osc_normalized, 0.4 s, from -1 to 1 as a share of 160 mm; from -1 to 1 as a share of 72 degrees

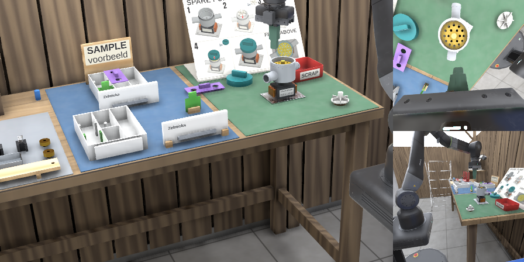R 546 169 202, 0 0 -100, -82 -57 0, 0. Base. Camera -1159 1039 850, 85 -30 -44, -35 -93 -5

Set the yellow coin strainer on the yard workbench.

[0.123, -0.144, -0.075, 0.006, 0.002, -0.520, 0.45, 0.000, 0.000, 0.000]
